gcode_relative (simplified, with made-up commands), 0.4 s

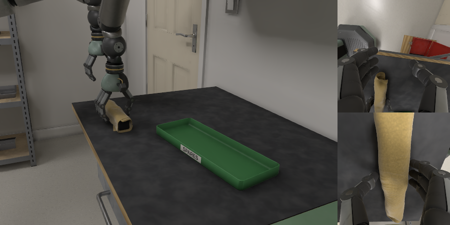R 463 -34 28, -2 1 -100, -100 1 2, 64, tips 0 -42 145, 23 39 147, 0 40 147, -23 40 147. L 514 254 96, 1 -1 -100, 100 -1 1, 64, tips 0 42 145, 23 -40 147, 0 -40 147, -23 -40 147. Base. Camera 111 -976 407, 48 80 -35, 86 -51 2

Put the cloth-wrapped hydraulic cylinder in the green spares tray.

T1 G91 G1 X0.3 Y-0.3 Z-0.5 A0.0 B0.0 C0.0 S54.5
T1 M100 (thumb) 0.0 5.3 0.0
T1 M100 (index) 0.0 -5.7 0.0
T1 M100 (middle) 0.0 -5.4 0.0
T1 M100 (ring) 0.0 -5.4 0.0
T2 G91 G1 X0.0 Y0.0 Z0.0 A0.0 B0.0 C0.0 S64.5
